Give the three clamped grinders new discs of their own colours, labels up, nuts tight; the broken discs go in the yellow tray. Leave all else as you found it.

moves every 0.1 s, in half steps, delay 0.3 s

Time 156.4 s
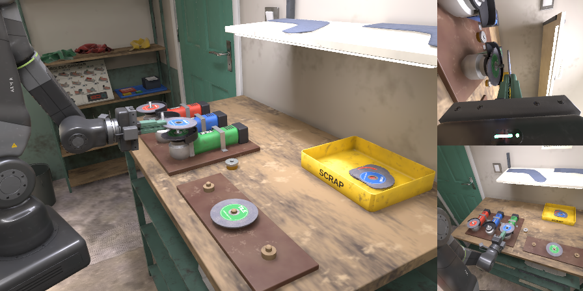C525 R455584480590509543508400504002e380488450

R451504602505498491500
R465512576
R479514546
R491510519501500499500
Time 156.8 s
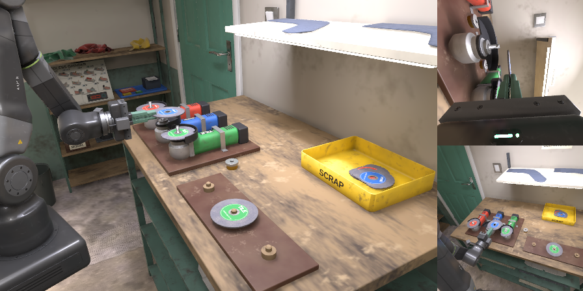C525 R444584502590502543501400501002e375492464

hold
hold
hold
hold
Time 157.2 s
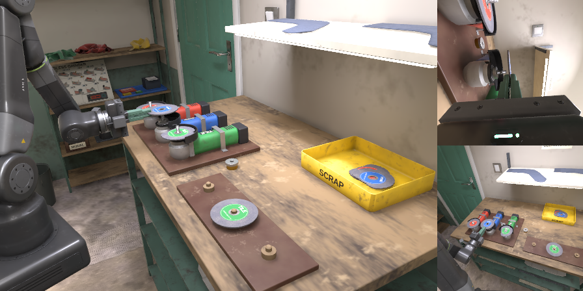C525 R440586511590500543500400500002e374494471

hold
R501500496
hold
hold
R501498499
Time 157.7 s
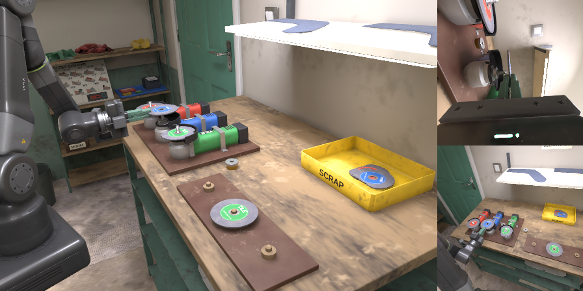C525 R440586511590500543500400500002e374494470

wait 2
R500502497499500501500
R500506497497500503500
R501510499497500506500
R501512499497500506500
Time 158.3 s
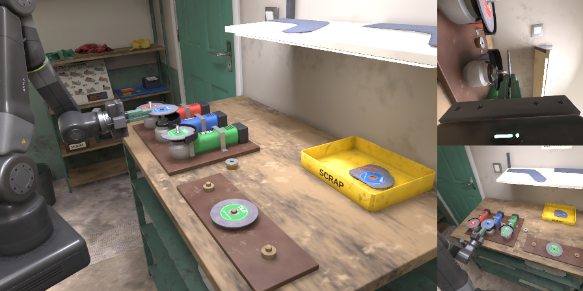C525 R440587511590500543500400500002e374494470

R501512499497500506500
R500510497496500507500
R499510499497500509500
R500510500499500507500
